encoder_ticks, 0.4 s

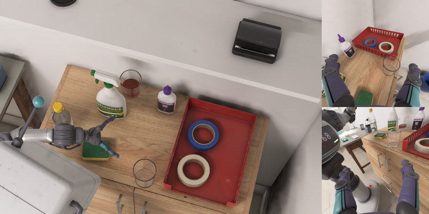R joints 132 46 24 103 22 -63 -24, 301 -108 127, -20 93 -30, 98 17 -12, 83, tips 0 -50 96, 8 49 97, -8 49 97. L joints 100 100 117 134 93 58 -75, 307 274 241, 85 -27 -45, -36 -93 -12, 83, tips 0 62 89, 8 -62 89, -8 -62 89. Torso joints 217. Camera 73 -366 1791, 23 38 -89, 88 -48 2
3550,2568,2320,3222,2294,1326,1775,83,0,-50,96,8,49,97,-8,49,97,3191,3190,3378,3570,3110,2706,1198,83,0,62,89,8,-62,89,-8,-62,89,217

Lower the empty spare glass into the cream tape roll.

3549,2568,2320,3222,2294,1326,1775,83,0,-50,96,8,49,97,-8,49,97,3132,3126,3285,3595,3125,2714,1170,83,0,62,88,8,-60,90,-8,-60,90,217
